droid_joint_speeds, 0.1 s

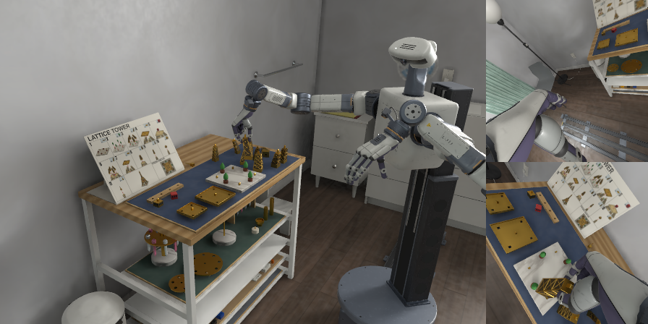R joints 80 36 -60 76 58 -100 53, 653 -250 208, -28 11 -96, 89 -35 -30, 9, tips 15 30 124, 16 62 125, 7 45 62, -10 43 56, -22 42 51. L joints 19 82 16 131 83 -94 39, 406 363 299, 0 0 -100, -100 0 0, 96, tips 15 12 123, 21 -106 124, 4 -106 125, -13 -107 122, -28 -104 102. Torso joints 656. Base. Camera 975 1350 806, -18 -90 -40, -98 19 1

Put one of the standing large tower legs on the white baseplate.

[-0.09, -0.41, -0.06, -0.52, -0.28, 0.10, 0.61, 1.00, 0.013, -0.006, -0.003, 0.000, 0.000, 0.000, 0.000, 0.000, 0.000, 0.000, 0.000, 0.000, 0.000, 0.000, 0.000, 0.02, 0.03, -0.03, 0.01, 0.01, 0.03, 0.02, 0.00, 0.000, 0.000, 0.000, 0.000, 0.000, 0.000, 0.000, 0.000, 0.000, 0.000, 0.000, 0.000, 0.000, 0.000, 0.000, 0.000, 0.000, 0.000, 0.00]
